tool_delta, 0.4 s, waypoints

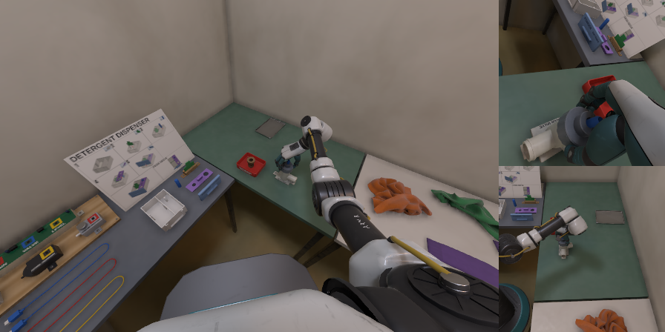R 183 624 516, 0 100 0, -100 0 -6, 51, tips 15 14 124, 23 80 126, 6 80 125, -10 40 65, -21 39 59. Base. Camera 719, 0 77 64, 100 0 0

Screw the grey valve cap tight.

R500500500500501547483t502523496i499487499m500488498r500500495l501501496 B500500500
